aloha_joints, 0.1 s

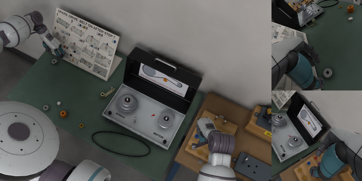R joints 7 64 15 118 78 -78 -8, 522 -457 1125, 0 0 -100, 87 49 0, 20, tips 21 30 153, 22 86 154, 9 55 93. L joints 77 51 -94 48 133 -74 -107, 694 509 866, 0 0 -100, 0 100 0, 46, tips 21 -25 153, 34 -91 155, 9 -91 155. Torso joints 565. Base. Camera -144 -411 2537, 45 20 -87, 48 -88 5
[1.347, 0.893, -1.641, 0.832, 2.315, -1.290, -1.875, 0.39, 0.021, -0.025, 0.153, 0.034, -0.091, 0.155, 0.009, -0.091, 0.155, 0.126, 1.114, 0.268, 2.064, 1.356, -1.359, -0.144, 0.17, 0.021, 0.030, 0.153, 0.022, 0.086, 0.154, 0.009, 0.055, 0.093, 0.565, 0.000, 0.000, 0.000]

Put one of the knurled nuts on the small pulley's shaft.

[1.297, 0.906, -1.625, 0.859, 2.312, -1.251, -1.891, 0.38, 0.022, -0.025, 0.153, 0.034, -0.090, 0.155, 0.009, -0.091, 0.155, 0.127, 1.114, 0.267, 2.064, 1.356, -1.359, -0.144, 0.17, 0.021, 0.029, 0.153, 0.023, 0.087, 0.154, 0.009, 0.054, 0.093, 0.565, 0.000, 0.000, 0.000]
